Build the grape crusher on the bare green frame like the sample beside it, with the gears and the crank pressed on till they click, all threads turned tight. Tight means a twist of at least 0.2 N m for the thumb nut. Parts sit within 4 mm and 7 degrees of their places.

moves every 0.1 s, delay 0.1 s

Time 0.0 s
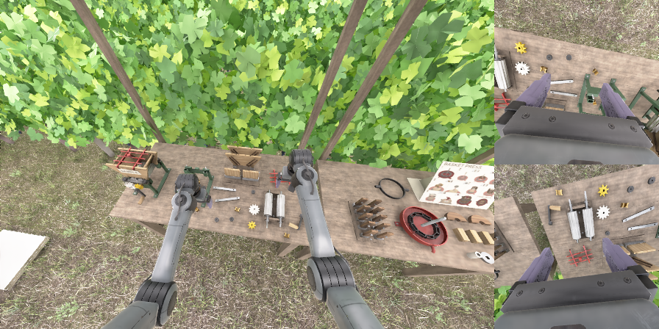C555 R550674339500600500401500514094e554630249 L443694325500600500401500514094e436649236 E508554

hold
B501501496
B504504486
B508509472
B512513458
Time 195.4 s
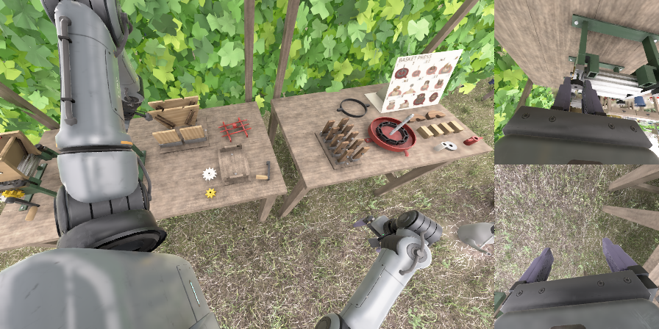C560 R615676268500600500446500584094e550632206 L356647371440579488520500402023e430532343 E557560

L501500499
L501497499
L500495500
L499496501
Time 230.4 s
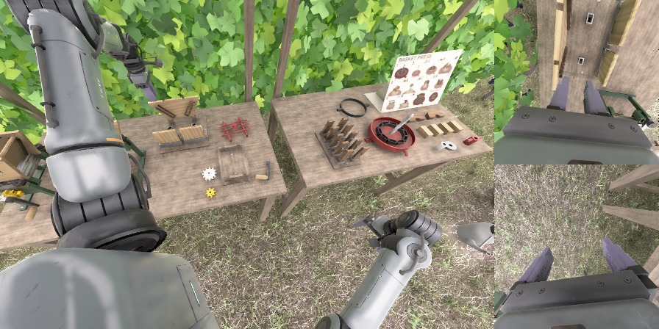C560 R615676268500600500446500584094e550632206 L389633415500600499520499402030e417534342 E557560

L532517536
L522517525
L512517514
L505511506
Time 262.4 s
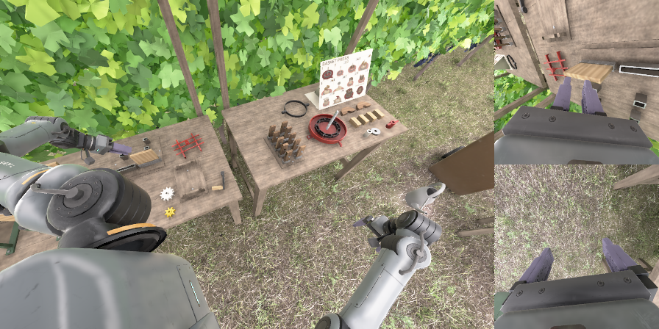C560 R620676271500600500444500583094e556633208 L356671362555579527418558498024e363576289 E557560

hold
hold
hold
L501501501501507503500
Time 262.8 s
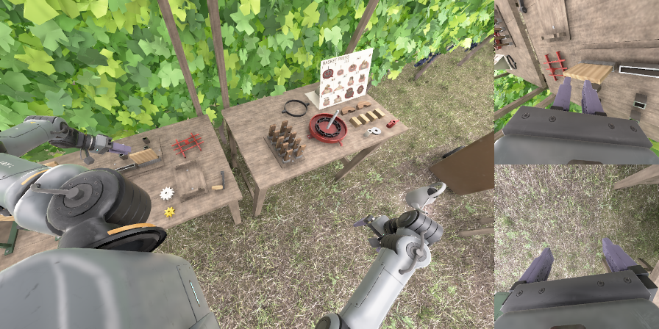C561 R614673266500600500445500583094e549630203 L351668358555579527418558499024e357572285 E557560

L503502501501514507503
L504503503502520511500
L504504503503524513505
L505504502504526513500
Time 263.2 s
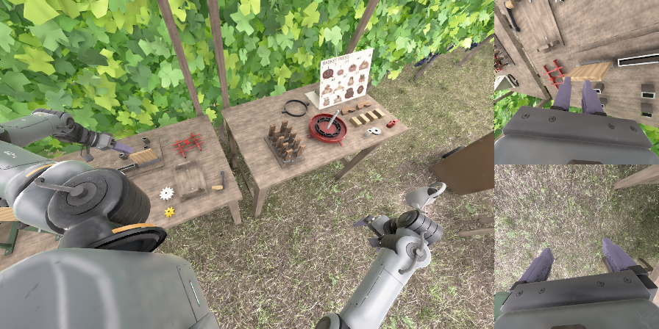C561 R614674266500600500445500583094e549630203 L352669359552584518414549515024e358569291 E557560

L505503503506527513500
L505503504507527513500
L505503505508526512503
L505503506509526510500
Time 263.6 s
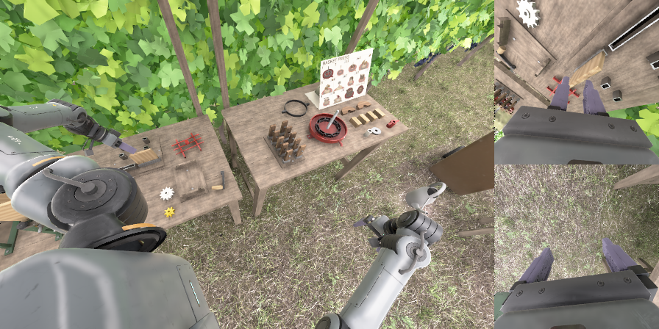C561 R614674266500600500445500583094e549630203 L354670360539592507420530553029e362561299 E557560

L505503506510527509500
L505502506511526509500
L504503505511524508500
L503507503507516505500
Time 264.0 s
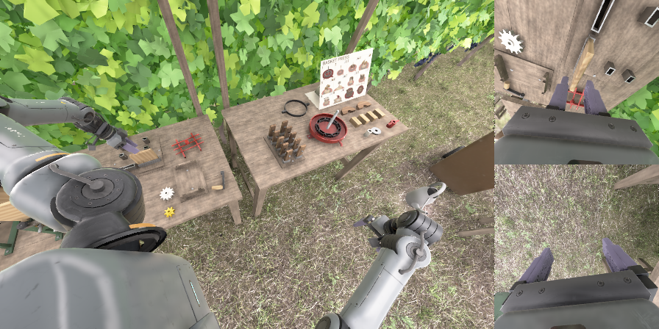C561 R614674266500600500445500583094e549630203 L357671363526596508449506586032e364555302 E557560

L502510502504508502500
L501507502502503501500
hold
L500500500500500500500
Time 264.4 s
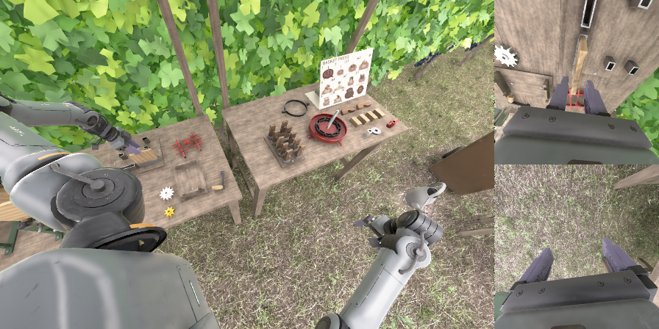C561 R614674266500600500445500583094e549630203 L357674364524597511460500592032e365555303 E557560

L500500500
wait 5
L499501500
hold
hold
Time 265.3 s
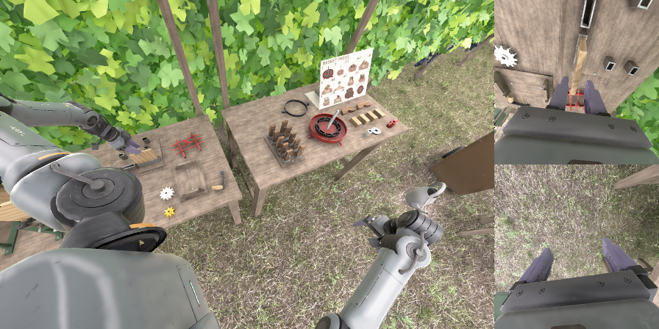C561 R614674266500600500445500583094e549630203 L357675364524597511460500592032e365555303 E557560

hold
L500509499
L500518499500500500490
L500520500
L499517500
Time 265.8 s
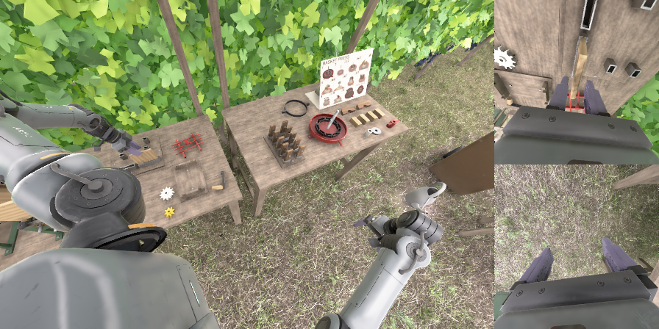C561 R614674266500600500445500583094e549630203 L357679364524597510460500592032e365558304 E557560

L500510500
L500503500
hold
L500500500500500500478
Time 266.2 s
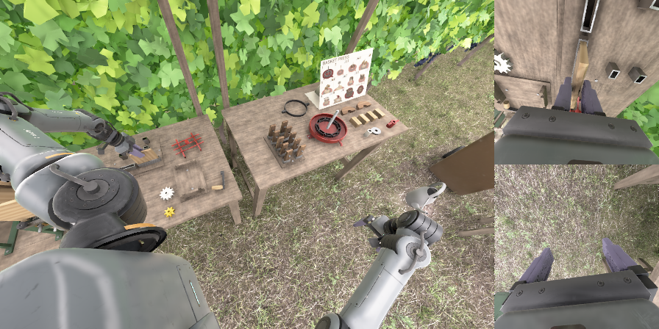C561 R614674266500600500445500583094e549630203 L357683364524597511460500592022e365561305 E557560

L500500500
hold
hold
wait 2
L500491500
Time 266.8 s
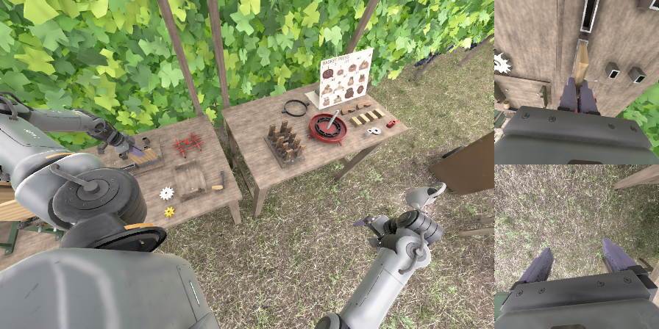C561 R614674266500600500445500583094e549630203 L357683364524597511460500592011e365561305 E557560

L500481500
L499476500
L499476499500501499500
L497475494498506499500
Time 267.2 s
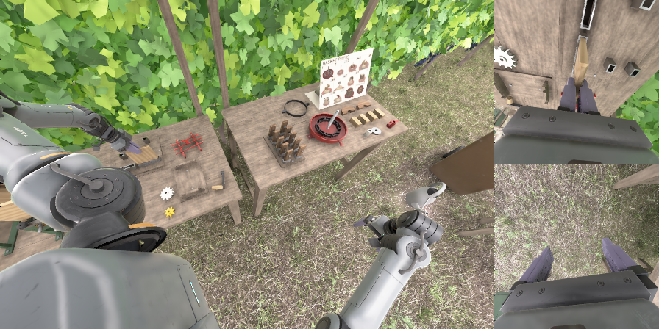C561 R614674266500600500445500583094e549630203 L357675364524597511460500592011e365556303 E557560

L495472490496512499500
L492465483492519500500
L489460477489525500500
L487458474489528499500
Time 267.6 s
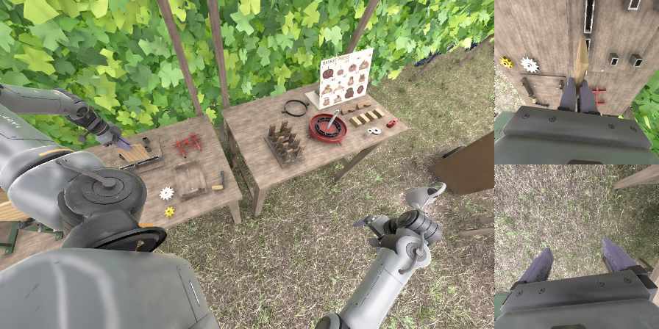C561 R614674266500600500445500583094e549630203 L354662358525597497481508598011e368546304 E557560

L486457473488529499500
L485458472488529500500
L484459472488529501500
L481460470489528503500
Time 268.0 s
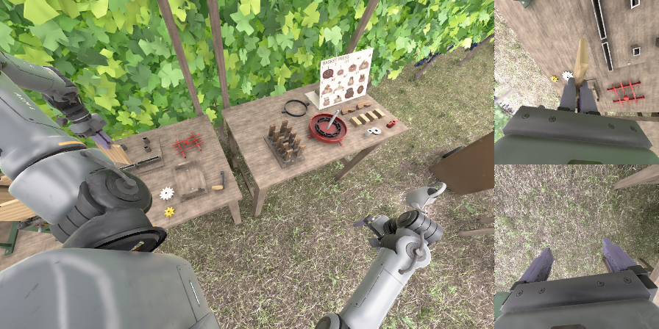C561 R614674266500600500445500583094e549630203 L348643346518594470524525594011e380533313 E557560

L479462468490528505500
L478464467490529506500
L477466467490529506500
L474470465491528508500
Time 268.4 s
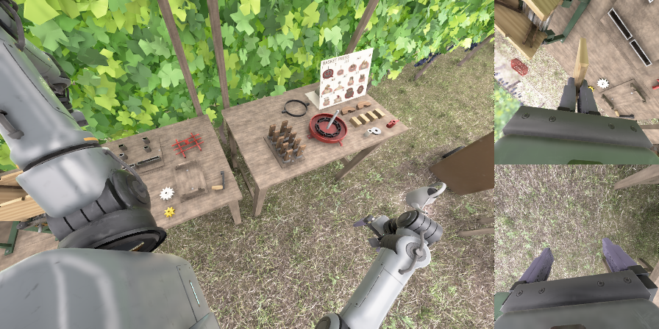C561 R614674266500600500445500583094e549630203 L339627332494588453558541570011e396521319 E557560

L473474464493528509500
L476480467494525508500
L480486474495520507500
L485496484497511504500
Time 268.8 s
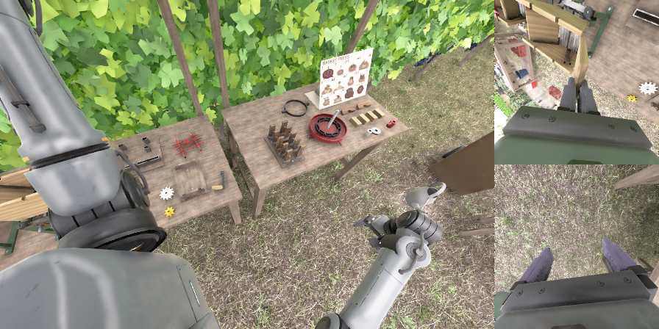C561 R614674266500600500445500583094e549630203 L329617318468582452573554542011e410513321 E557560

L490504491499504502500
L495505497
hold
hold
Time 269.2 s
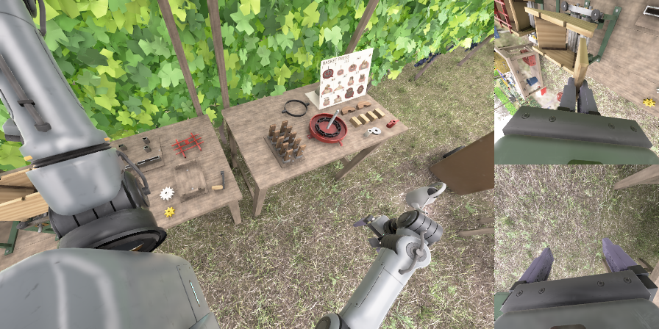C561 R614674266500600500445500583094e549630203 L325617314459579454575558532011e411513321 E557560

hold
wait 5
L497503499
L495506499500500499500
L494509498
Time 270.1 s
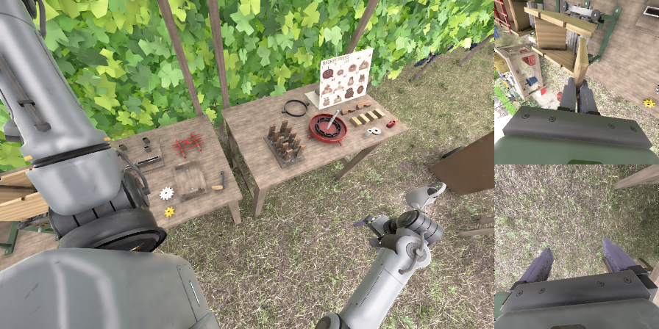C561 R614674266500600500445500583094e549630203 L324618313459579454575558533011e410514321 E557560

L493510498
L493511497
L492511497
L492511497
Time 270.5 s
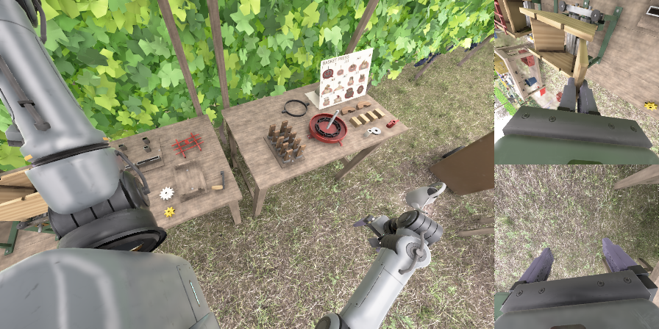C561 R614674266500600500445500583094e549630203 L321623312460579454576557533011e407517322 E557560

L492512497
L490516495
L487520494
L485522494
